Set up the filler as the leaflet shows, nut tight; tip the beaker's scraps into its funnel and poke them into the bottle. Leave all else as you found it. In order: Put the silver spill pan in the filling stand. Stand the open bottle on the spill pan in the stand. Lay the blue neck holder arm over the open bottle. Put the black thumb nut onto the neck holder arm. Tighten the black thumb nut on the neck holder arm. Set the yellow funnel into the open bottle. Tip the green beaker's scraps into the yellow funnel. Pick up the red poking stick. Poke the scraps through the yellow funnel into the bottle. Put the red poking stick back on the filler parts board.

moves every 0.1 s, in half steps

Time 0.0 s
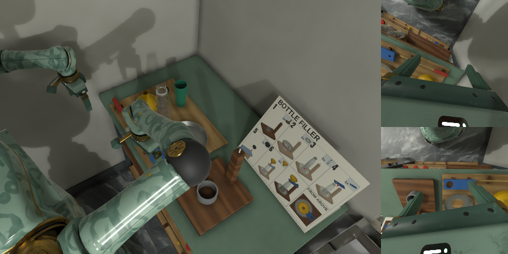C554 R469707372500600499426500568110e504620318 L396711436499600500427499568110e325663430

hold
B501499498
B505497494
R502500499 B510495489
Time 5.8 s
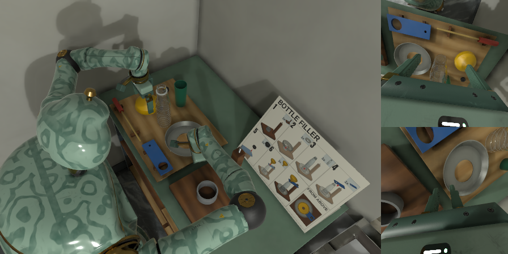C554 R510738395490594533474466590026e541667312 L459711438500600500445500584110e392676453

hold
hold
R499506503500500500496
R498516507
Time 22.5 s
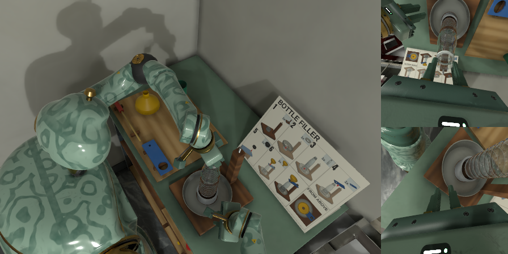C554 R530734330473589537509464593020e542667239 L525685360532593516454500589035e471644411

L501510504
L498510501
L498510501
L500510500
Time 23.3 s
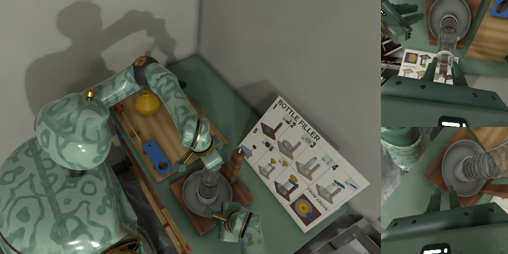C554 R530734330473589537509464593020e542667239 L526690360532593517454500589035e471647412

L500510500
L500510500
L497510499
L497510499
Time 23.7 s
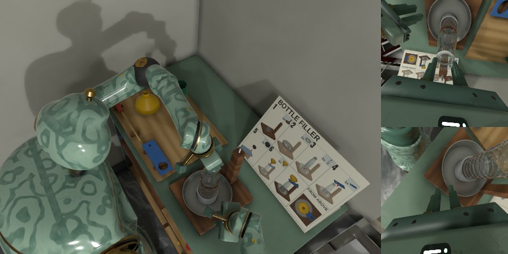C554 R530734330473589537509464593020e542667239 L526693360532593517454500589035e472648413

L497510499
L500510500
L500510500
L500512500
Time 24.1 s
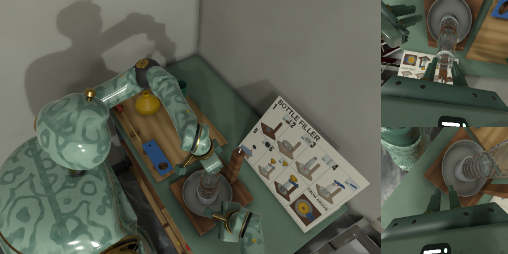C554 R530734330473589537509464593020e542667239 L526695360532593517454500589035e472650413

L497512499
L497510499
L498506501
L500506500
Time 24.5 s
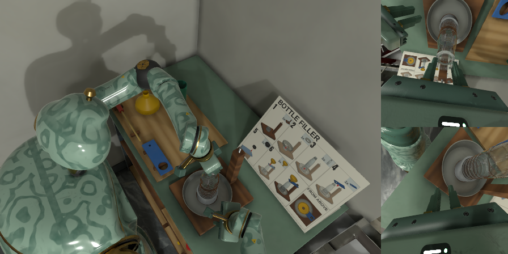C554 R529734330473589537509464593020e542667239 L526697360532593517454500589035e472651413

L500508500
L500500500
hold
hold
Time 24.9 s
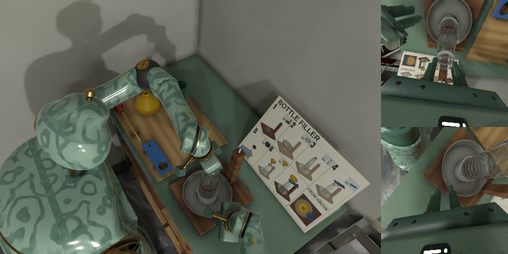C554 R530735330473589537509464593020e542667239 L526697360532593517454500589035e472651413

hold
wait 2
L500500500500500500540
L500500500500500500540
L500500500498500501528
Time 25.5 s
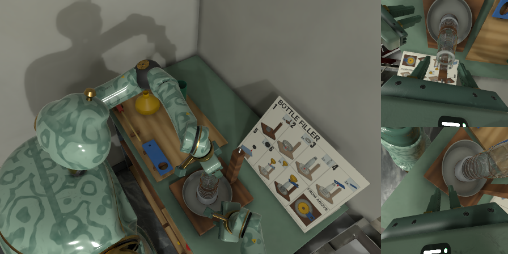C554 R530734330473589537509464593020e542667239 L526697360532593517454500589075e472651413

hold
L498498501500500500500
hold
L497498499
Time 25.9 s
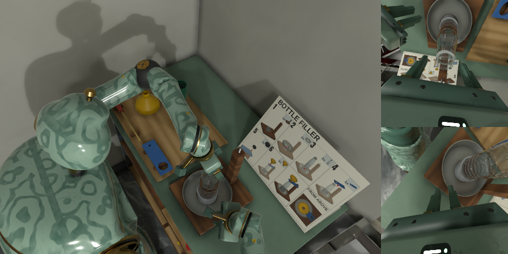C554 R530734330473589537509464593020e542667239 L526697360532593516454500589080e472651413

L495490498
L492478495
L484478485500502500500
L474488476501504502500
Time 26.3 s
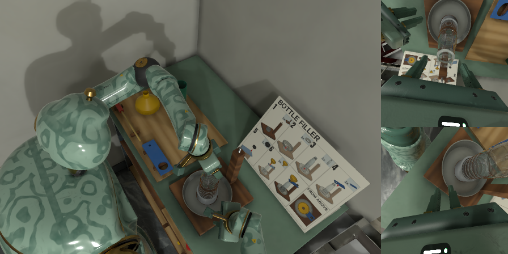C554 R530734330473589537509464593020e542667239 L525694360532593516454500589080e472648413

L466520472501508504500
L460556473502512506500
L452584486504520509500e511554511
L446596505506526511500e504574528
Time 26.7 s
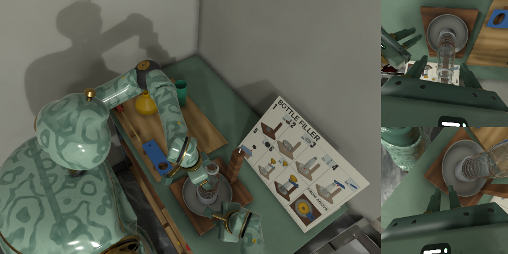C554 R530734329473589537509464593020e542667239 L516704354529594515463496593080e473652412

L439594530504532511500
L431584550505536513500
L424568565506542517500
L422556577507548519500e435566582
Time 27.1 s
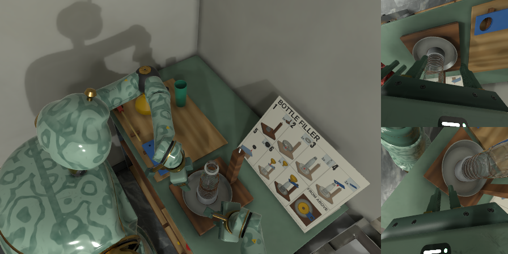C554 R530734330473589537509464593020e542668239 L502722363524596512490490599080e467667425

L426546582505552518500e418566583
L429538585505554518500e408558578
L432530581505556518500e403548567
L439526577505556518500e404542556
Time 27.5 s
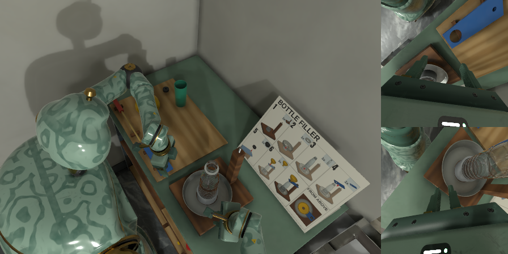C554 R529735330473589537509464593020e542667239 L487731381515599507530489595080e448681442

L444524573502558516500
L447524569500558517500
L453524561499556515500
L460526552499552513500
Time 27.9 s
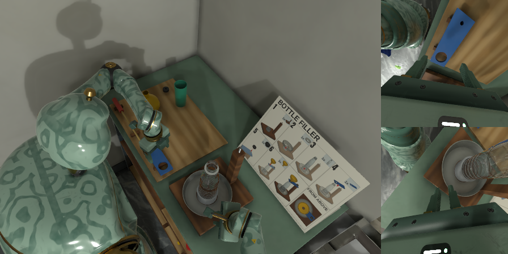C554 R529734330473589537509464593020e542667239 L476735394507600503564494577080e428687450

L472522539499540509500
L481516524498528507500
L490510512500516504500
L496506506501508502500
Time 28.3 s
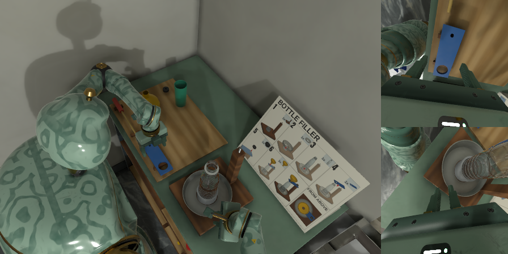C554 R529734330473589537509464593020e542667239 L471740401500600500583500556080e420690451

hold
hold
L501504502500500500494
L501512504
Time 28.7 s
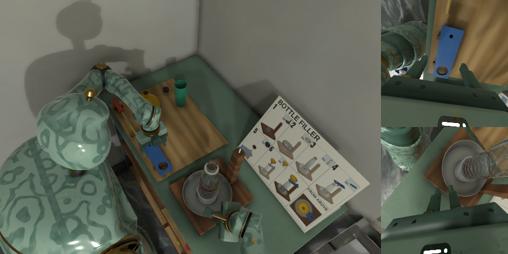C554 R529734330473589537509464593020e542667239 L471741401500600500584500555074e419690451

L501522504
L502530506
L502536506e488530492
L501538504500502500500
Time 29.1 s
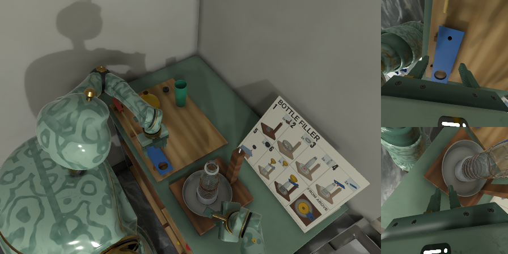C554 R530734330473589537509464593020e542667239 L471747402499600500584501555074e418695450

L501536502
L500532500
L498526501
L498518501
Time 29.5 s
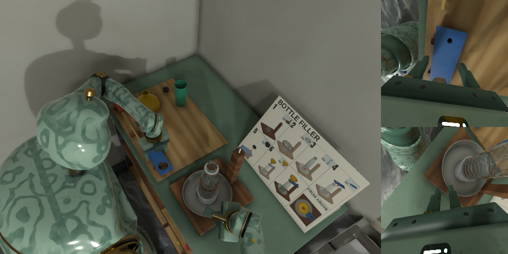C554 R530735330473589537509464593020e542667239 L471754403499600500584501554074e416699449

hold
L499502498
hold
hold
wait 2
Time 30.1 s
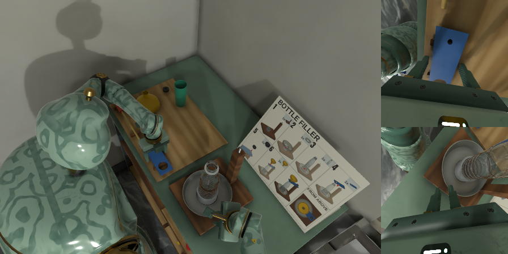C554 R529734330473589537509464593020e542667239 L471755403499600500584501554074e416700448

L500500500499500498460
L500500500499500498460
L498500501500500500460
L500498500500500500490
